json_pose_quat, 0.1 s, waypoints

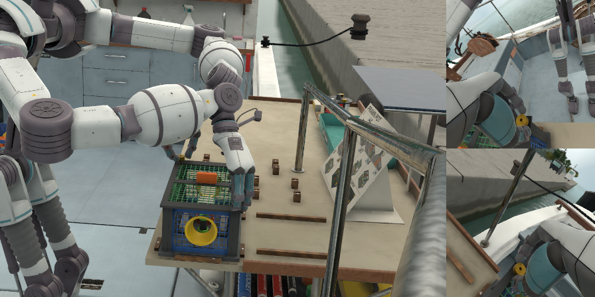R 752 -308 1049, 1 0 -100, 49 -87 1, 27, tips 21 34 153, 30 82 155, 5 81 154. L 517 -51 1050, 0 0 -100, 77 64 0, 24, tips 23 -36 152, 31 -80 155, 5 -79 154. Base. Camera 1020 -1632 1659, -22 92 -33, 97 25 6
{"right": {"position": [0.752, -0.308, 1.049], "rotation": [0.003, 0.967, 0.256, 0.004], "gripper": 0.027, "thumb": [0.021, 0.034, 0.153], "index": [0.030, 0.082, 0.155], "middle": [0.005, 0.081, 0.154]}, "left": {"position": [0.517, -0.051, 1.050], "rotation": [0.001, -0.424, -0.906, -0.001], "gripper": 0.024, "thumb": [0.023, -0.036, 0.152], "index": [0.031, -0.080, 0.155], "middle": [0.005, -0.079, 0.154]}, "base": [0.000, 0.000, 0.000]}

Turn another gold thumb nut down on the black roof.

{"right": {"position": [0.752, -0.308, 1.048], "rotation": [0.001, 0.966, 0.259, 0.003]}, "left": {"position": [0.517, -0.051, 1.049], "rotation": [0.001, -0.422, -0.907, -0.001], "gripper": 0.026, "thumb": [0.022, -0.034, 0.152], "index": [0.030, -0.081, 0.155], "middle": [0.005, -0.080, 0.154]}, "base": [0.000, 0.000, -0.001]}
